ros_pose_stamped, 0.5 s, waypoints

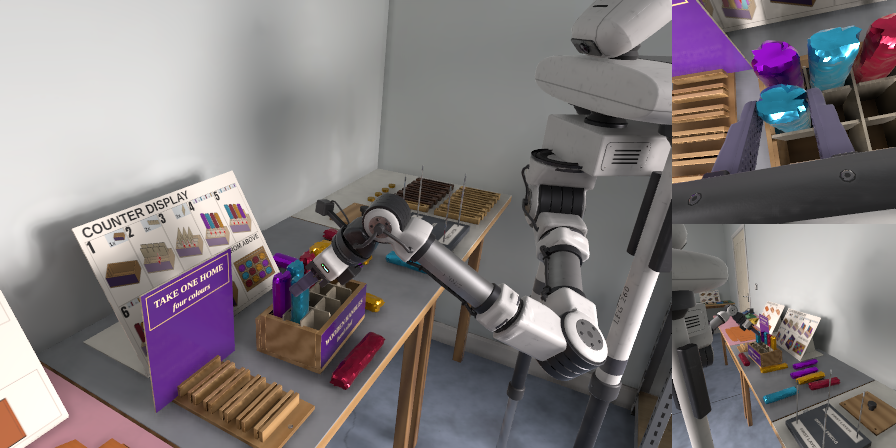R 783 136 167, 58 -36 -74, -53 -85 -1, 39. Base. Camera 819 915 633, -11 -91 -40, -99 10 3
pose: {position: {x: 0.7835, y: 0.1357, z: 0.1668}, orientation: {x: 0.894, y: -0.260, z: 0.351, w: 0.097}}
gripper: {position: 0.0385}
base: {forward: 0.0000, left: 0.0000, turn_left: 0.000}

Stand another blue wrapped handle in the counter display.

pose: {position: {x: 0.7836, y: 0.1348, z: 0.1630}, orientation: {x: 0.894, y: -0.260, z: 0.351, w: 0.097}}
gripper: {position: 0.0535}
base: {forward: 0.0001, left: 0.0000, turn_left: 0.000}
